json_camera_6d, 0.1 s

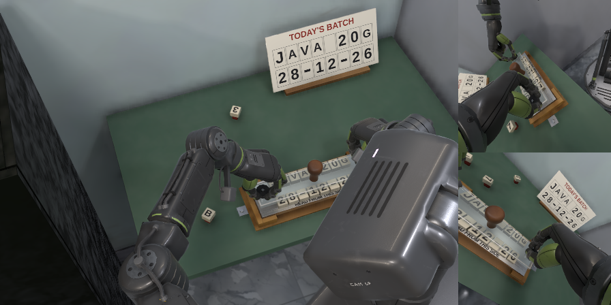R 297 11 1280, 6 58 81, -43 -72 54, 5, tips 26 42 121, 23 59 124, 6 64 126, -10 42 58, -22 41 52. L 74 90 1243, 6 58 81, -98 20 -7, 12, tips 16 -34 123, 23 -55 123, 6 -68 125, -10 -43 56, -22 -42 51. Base. Camera 1130, -5 -58 -81
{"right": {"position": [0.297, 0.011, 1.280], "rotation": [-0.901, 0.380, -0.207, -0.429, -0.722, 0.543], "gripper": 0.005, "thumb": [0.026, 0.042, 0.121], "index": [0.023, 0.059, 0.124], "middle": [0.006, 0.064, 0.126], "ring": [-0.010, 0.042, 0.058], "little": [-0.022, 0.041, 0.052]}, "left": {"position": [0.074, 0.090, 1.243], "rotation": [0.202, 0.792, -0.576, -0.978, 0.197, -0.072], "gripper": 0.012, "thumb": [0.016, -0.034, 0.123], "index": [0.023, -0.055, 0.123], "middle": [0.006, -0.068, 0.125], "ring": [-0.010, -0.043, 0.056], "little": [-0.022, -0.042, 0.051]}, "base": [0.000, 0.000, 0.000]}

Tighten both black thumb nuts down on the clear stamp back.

{"right": {"position": [0.301, 0.012, 1.281], "rotation": [-0.889, 0.403, -0.215, -0.452, -0.702, 0.550], "gripper": 0.030, "thumb": [0.015, 0.022, 0.125], "index": [0.024, 0.069, 0.125], "middle": [0.006, 0.069, 0.125], "ring": [-0.010, 0.040, 0.065], "little": [-0.021, 0.039, 0.059]}, "left": {"position": [0.071, 0.086, 1.245], "rotation": [0.030, 0.820, -0.572, -0.999, 0.049, 0.019], "gripper": 0.000, "thumb": [0.010, -0.053, 0.115], "index": [0.023, -0.055, 0.123], "middle": [0.006, -0.048, 0.117], "ring": [-0.010, -0.043, 0.056], "little": [-0.022, -0.042, 0.050]}, "base": [0.000, 0.000, -0.001]}
